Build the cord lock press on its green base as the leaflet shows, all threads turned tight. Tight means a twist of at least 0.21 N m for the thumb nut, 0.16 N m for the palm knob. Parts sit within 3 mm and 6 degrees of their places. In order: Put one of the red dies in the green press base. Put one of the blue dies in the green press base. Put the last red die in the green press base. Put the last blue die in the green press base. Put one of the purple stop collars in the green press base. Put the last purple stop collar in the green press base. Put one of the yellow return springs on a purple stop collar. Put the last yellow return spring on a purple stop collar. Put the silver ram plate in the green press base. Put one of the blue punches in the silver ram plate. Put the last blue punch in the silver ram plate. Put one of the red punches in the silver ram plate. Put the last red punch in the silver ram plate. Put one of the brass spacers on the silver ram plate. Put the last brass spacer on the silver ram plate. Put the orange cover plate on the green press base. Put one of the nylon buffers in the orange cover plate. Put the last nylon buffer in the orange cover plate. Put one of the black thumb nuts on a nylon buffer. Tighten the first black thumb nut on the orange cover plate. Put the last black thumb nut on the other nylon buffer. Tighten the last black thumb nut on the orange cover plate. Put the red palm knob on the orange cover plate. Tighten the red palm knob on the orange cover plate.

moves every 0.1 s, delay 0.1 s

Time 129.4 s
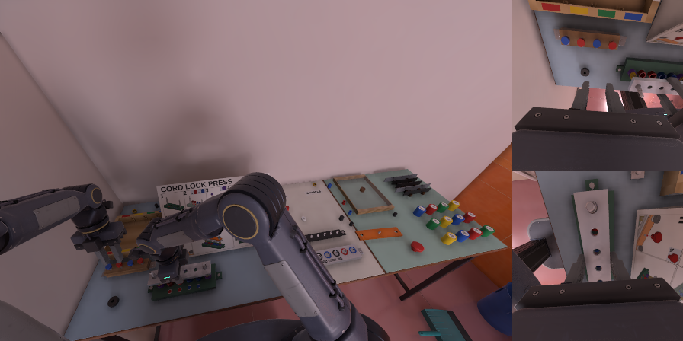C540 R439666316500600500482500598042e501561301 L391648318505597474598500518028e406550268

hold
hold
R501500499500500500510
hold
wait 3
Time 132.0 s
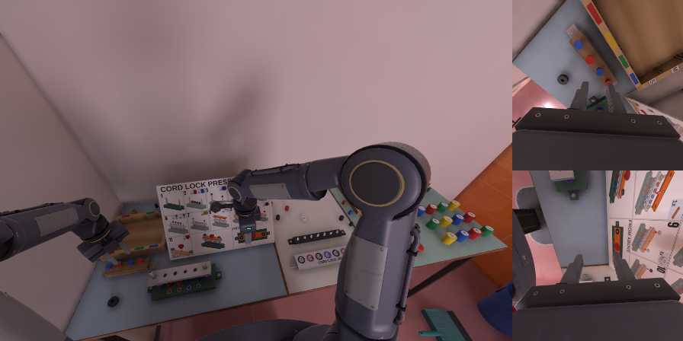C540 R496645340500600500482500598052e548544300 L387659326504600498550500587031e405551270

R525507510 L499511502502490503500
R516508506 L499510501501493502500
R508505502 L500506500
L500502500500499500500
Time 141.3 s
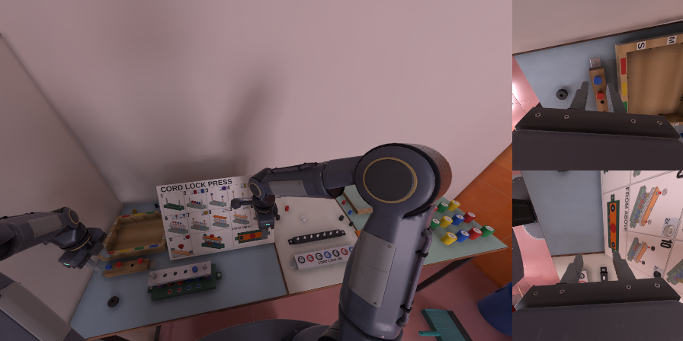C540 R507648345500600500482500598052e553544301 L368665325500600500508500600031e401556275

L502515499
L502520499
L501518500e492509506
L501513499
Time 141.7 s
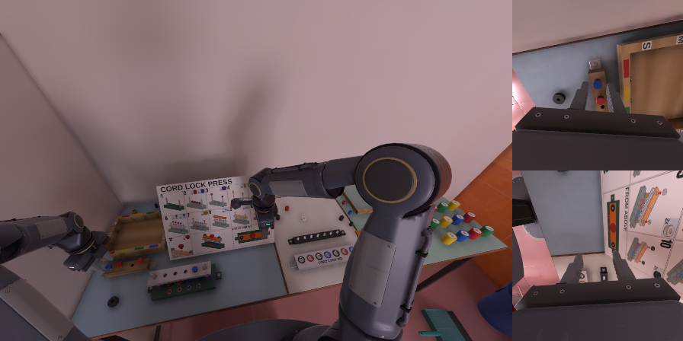C540 R507648345500600500482500598052e553544301 L369671325500600500508500600031e400558277

L501507499
hold
hold
L501499500500500500469
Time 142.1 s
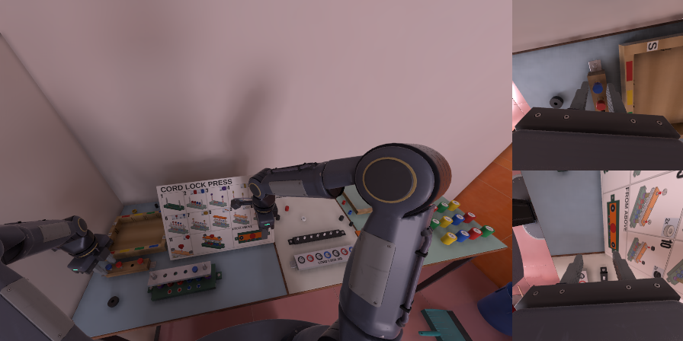C540 R507648345500600500482500598052e553544301 L369675325500600500508500600031e398560278

hold
hold
L501499499
hold
hold
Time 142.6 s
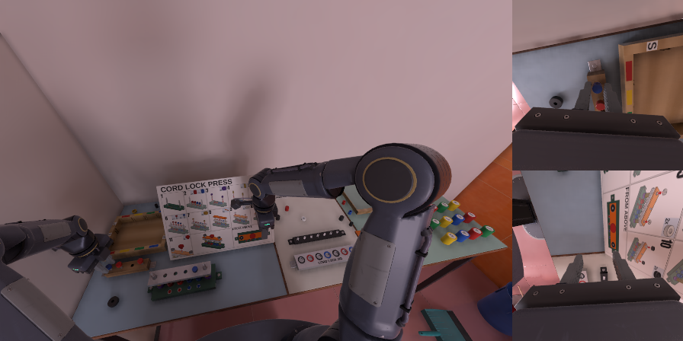C540 R507648345500600500482500598052e553544301 L369675325500600500508500600017e398560278

hold
hold
L500487499
L502473499
L513461498
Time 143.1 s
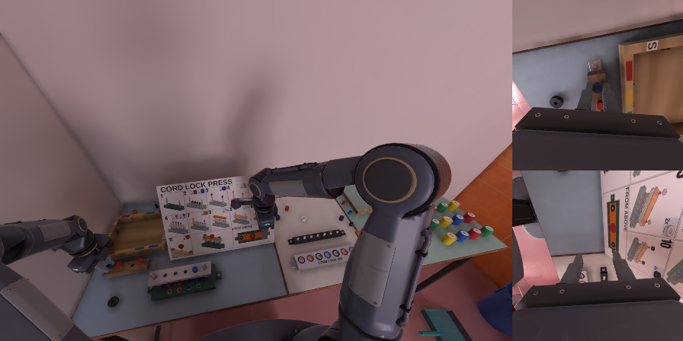C540 R507648345500600500482500598052e553544301 L369673324500600500508500600016e399559277

L525456496
L536454496
L543459495500500500500
L549473494
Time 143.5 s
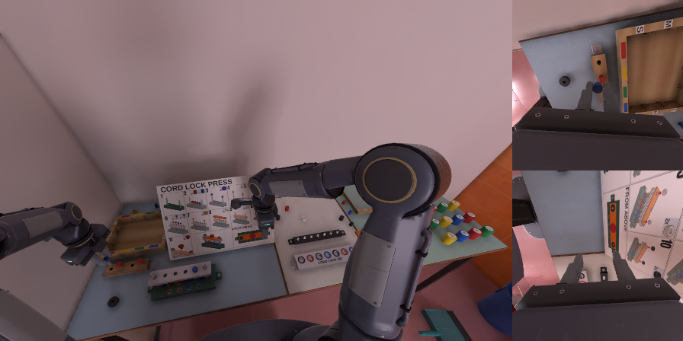C540 R507648345500600500482500598052e553544301 L377656324500600500508500600016e407550268

L555485493
L559493493
L560496493
L559498493
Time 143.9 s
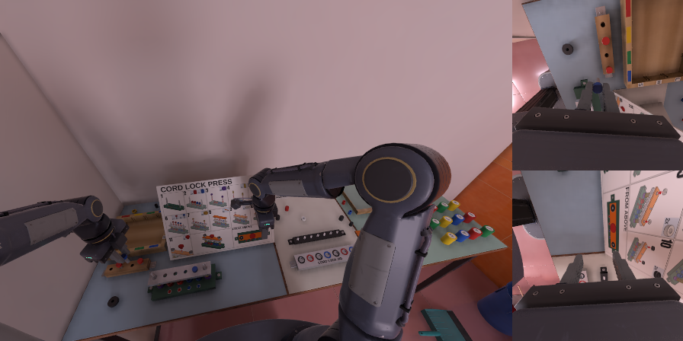C540 R507648346500600500482500598052e553544301 L399649321500600500508500600016e414543260

L559498493
L559498492
L557498492
L552502493
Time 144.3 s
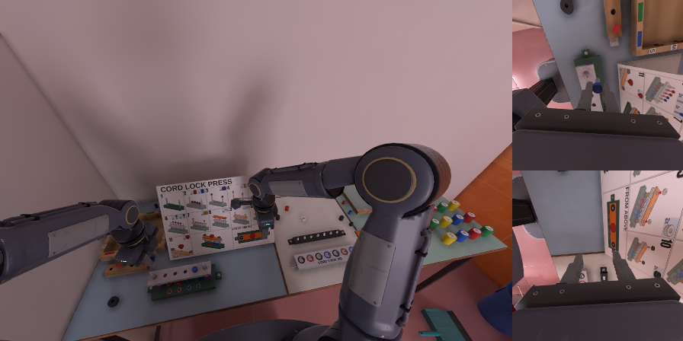C540 R507648346500600500482500598052e553544301 L423648319499600500508500600016e418541257

L542507495
L529511496
L518511497
L508507498
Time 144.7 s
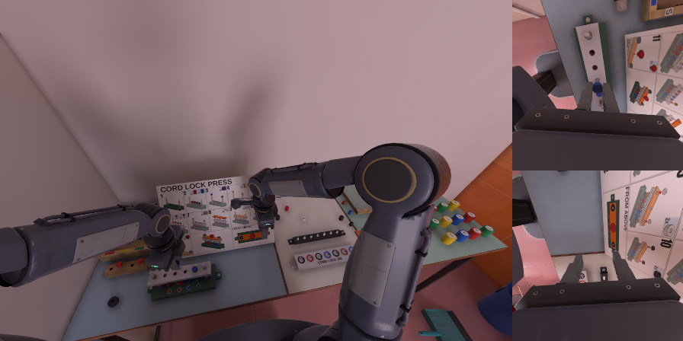C540 R507648346500600500482500598052e553544301 L440650316500600500508500600016e421541260

L503502499
hold
hold
L500505500
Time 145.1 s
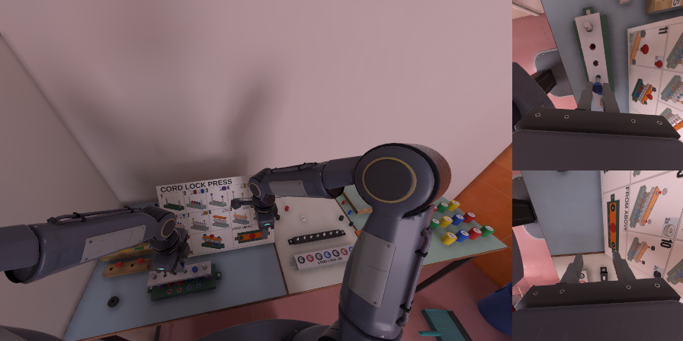C540 R507648346500600500482500598052e553544301 L443652316500600500508500600016e422541262

L501510501
L501512500
L500511499
L500513499
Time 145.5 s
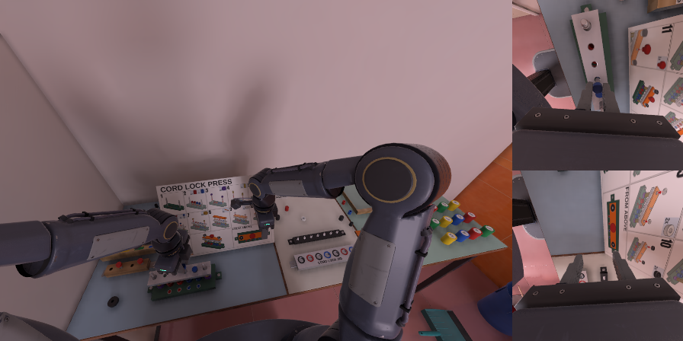C540 R507648345500600500482500598052e553544301 L443656317500600500508500600016e422541265

L500516499
L500515499e498506513
L500510499
L500504499
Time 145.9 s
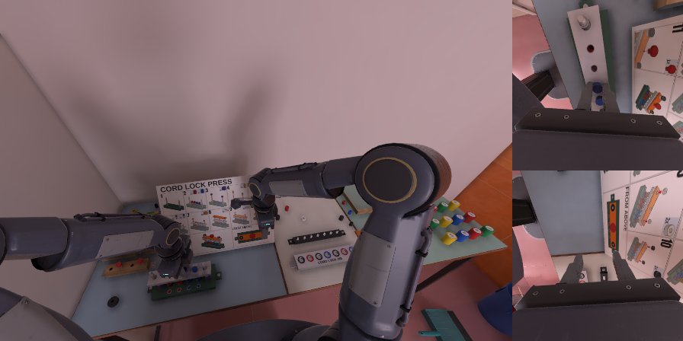C540 R507648345500600500482500598052e553544301 L443662316500600500508500600016e422543270

L501501499
hold
hold
L500500499500500500512
hold
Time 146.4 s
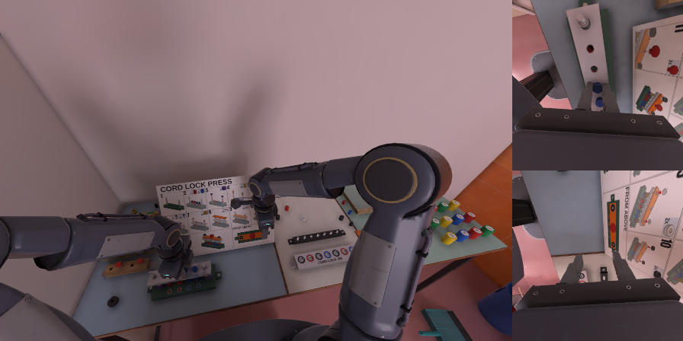C540 R507648345500600500482500598052e553544301 L443663316500600500508500600016e422543272

hold
hold
hold
hold
L498489500
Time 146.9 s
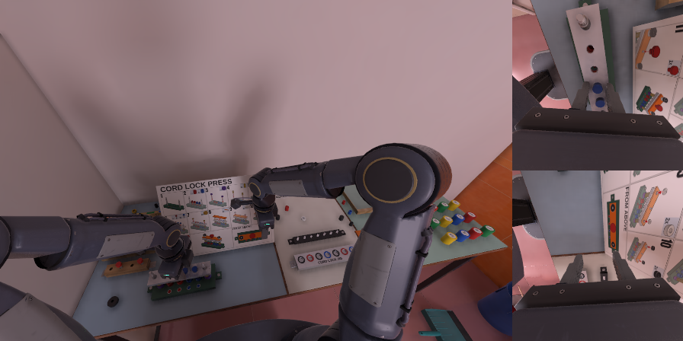C540 R507648345500600500482500598052e553544301 L443663316500600500508500600028e422543272

L493478502500500500503
L480470505
L467470508
L457477511
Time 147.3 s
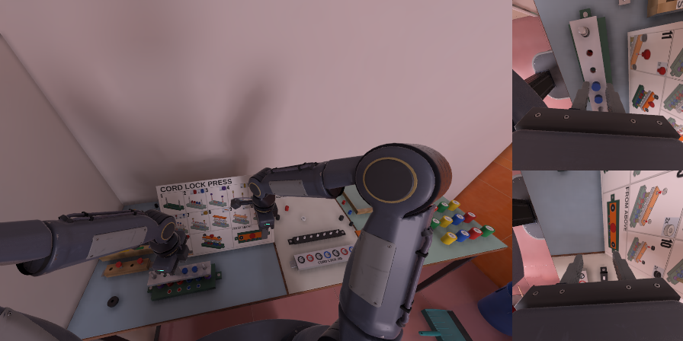C540 R507648345500600500482500598052e553544301 L439656318500600500508500600028e420542265

L451486513
L448497513
L449506513
L451515512
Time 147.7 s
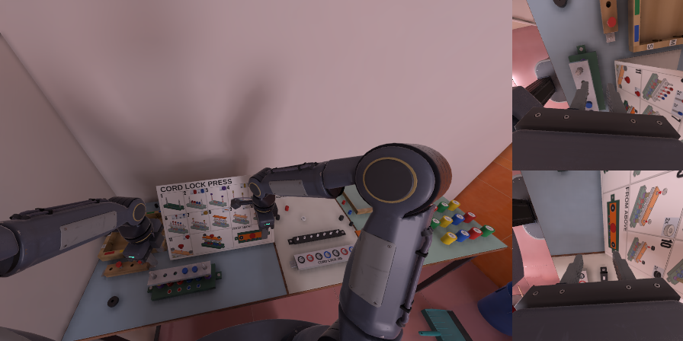C540 R507648346500600500482500598052e553544301 L420650323500600500508500600031e417542261

L456521512
L463524509501500501500
L471524507
L482518504
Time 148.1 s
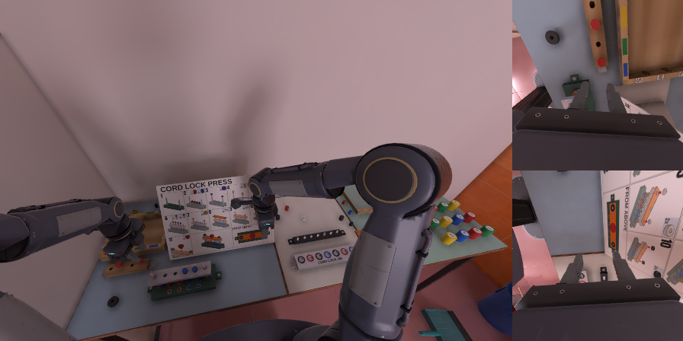C540 R507648345500600500482500598052e553544301 L401658328500600499508500600031e412547270

L489513503
L495506501
L499502500
hold
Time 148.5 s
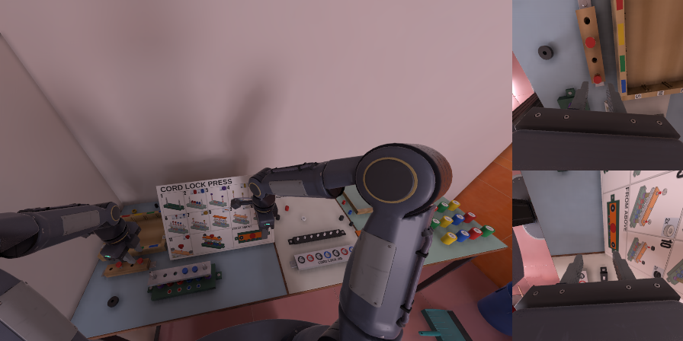C540 R507648345500600500482500598052e553544300 L395664329500600500508500600031e409551274

hold
L501507499
L501516499
L501520499
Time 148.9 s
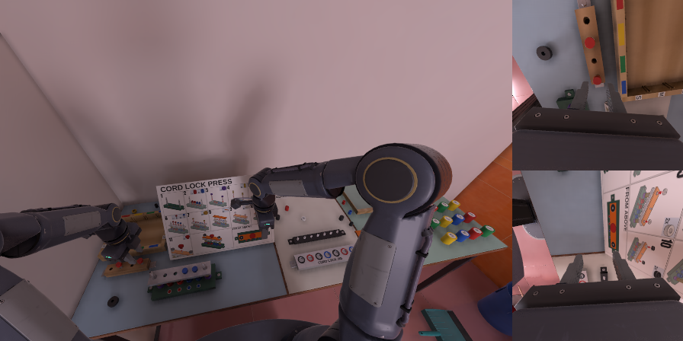C540 R507648345500600500482500598052e553544301 L395666330500600500508500600031e409551275

L500517499
L500512499
L501508499
hold
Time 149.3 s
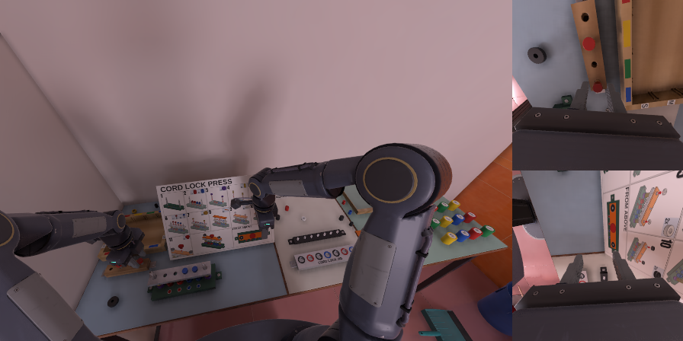C540 R507648345500600500482500598052e553544301 L395673329500600500508500600031e407554279

L501501499
hold
L500499499500500500469
hold
hold
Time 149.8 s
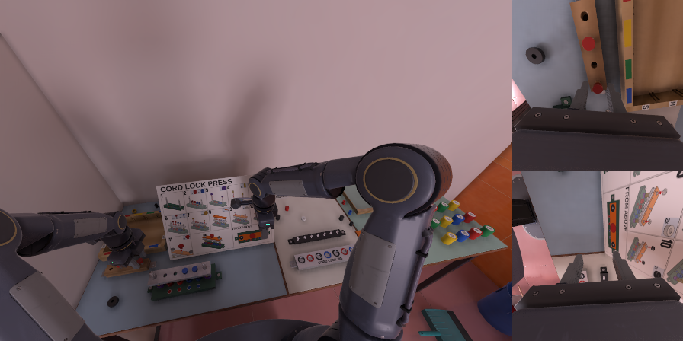C540 R507648345500600500482500598052e553544300 L395673329500600500508500600031e407555280

hold
hold
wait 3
L501487499
L503473498
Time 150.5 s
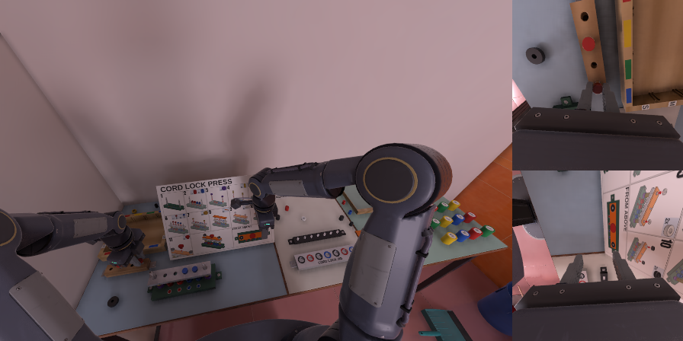C540 R507648345500600500482500598052e553544301 L395673329500600500508500600016e407555280

L514462495
L528459490
L541462485
L547469482
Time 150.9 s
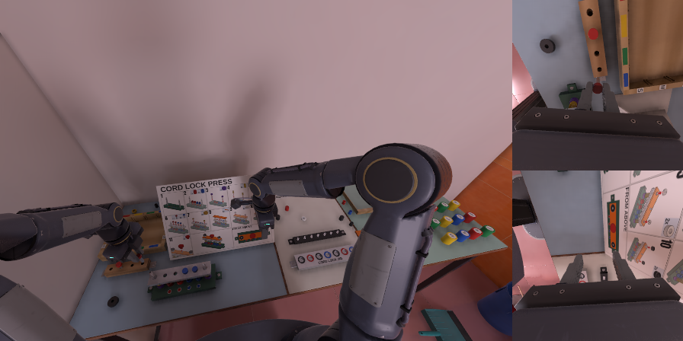C540 R507648345500600500482500598052e553544300 L401660327499600500508500600016e412548271

L552476480
L553482480
L548491482
L542497484
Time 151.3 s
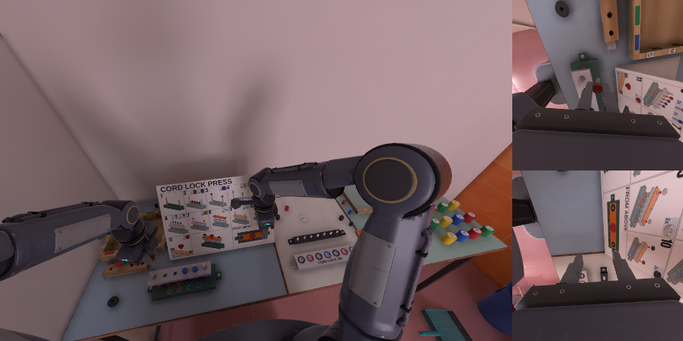C540 R507648346500600500482500598052e553544301 L421650320499600501508500600016e418541259

L531503488
L520507492
L509506496
hold
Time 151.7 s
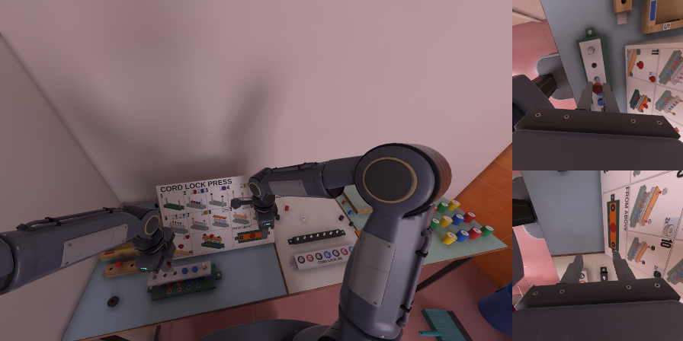C540 R507648346500600500482500598052e553544301 L434650315499600500508500600016e420540258

hold
L501505499
L501511500
L501513500
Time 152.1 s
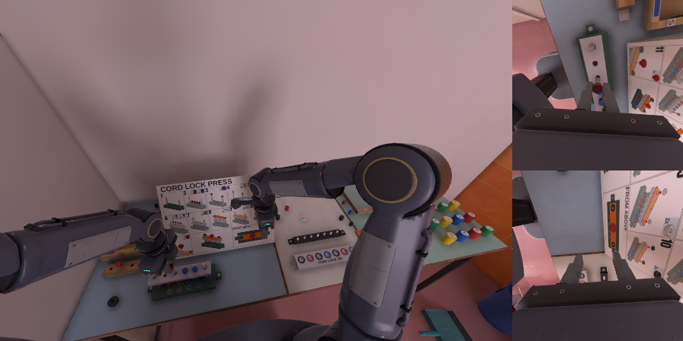C540 R507648346500600500482500598052e553544301 L435653315500600500508500600016e420541259

L501512499e496504512
L501515499
L500518499
L500516499
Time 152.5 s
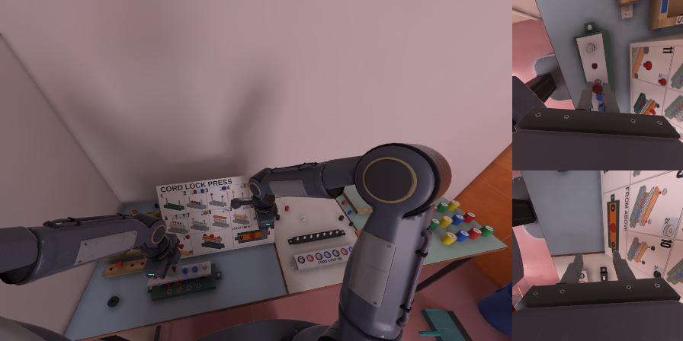C540 R507648346500600500482500598052e553544301 L435659315500600500508500600016e419542264

L500511499
L501505499
hold
hold
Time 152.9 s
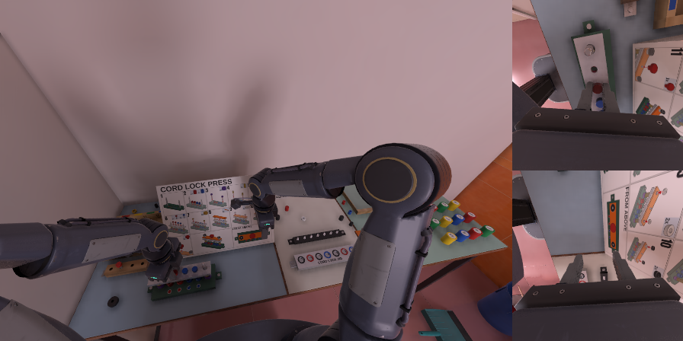C540 R507648345500600500482500598052e553544301 L435663315500600500508500600016e419543268

L501500499500500500512
hold
hold
hold
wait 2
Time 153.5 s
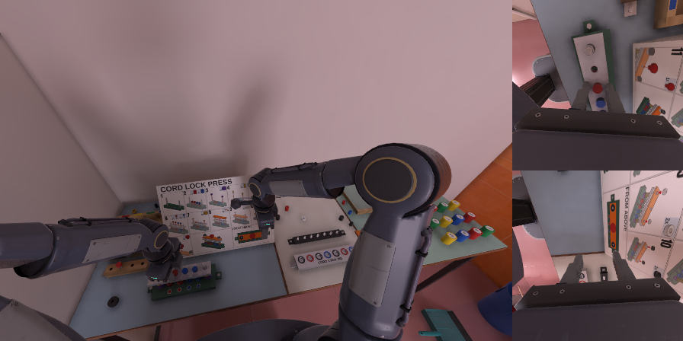C540 R507648345500600500482500598052e553544301 L435663315499600500508500600028e419543269

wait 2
L497489500
L493478501500500500503
L482469503
L471468505
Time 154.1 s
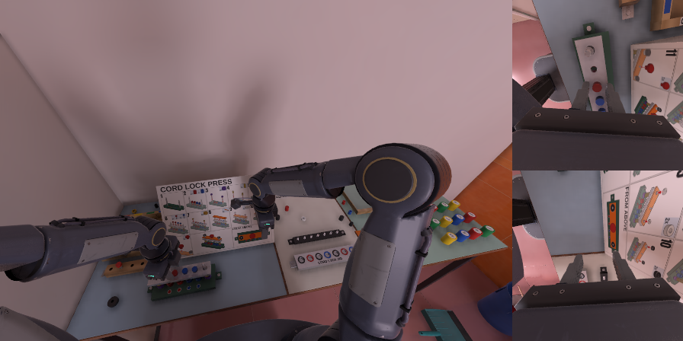C540 R507648345500600500482500598052e553544301 L434659315500600500508500600028e419542265

L460477507
L453490509
L450502509
L448508509500500500500
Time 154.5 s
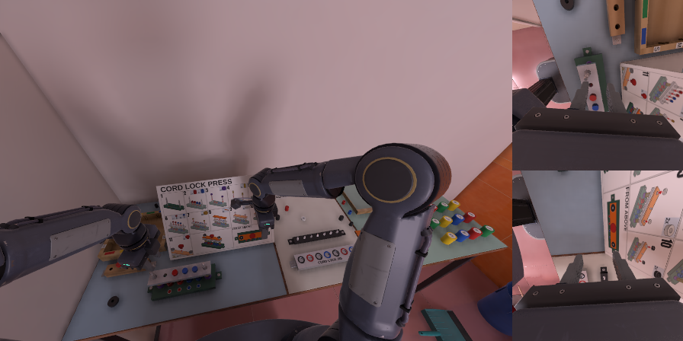C540 R507648346500600500482500598052e553544301 L418650319500600500508500600031e417542258

L449511509
L449512509
L450512509
L453512508
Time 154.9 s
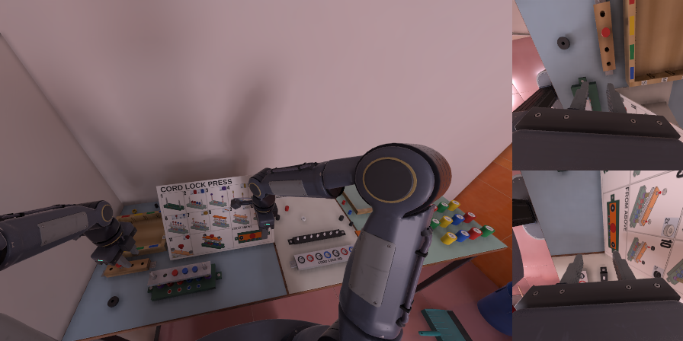C540 R507648346500600500482500598052e553544301 L397654323500600500508500600031e412545264

L460513507
L469515505
L481515503
L491513501
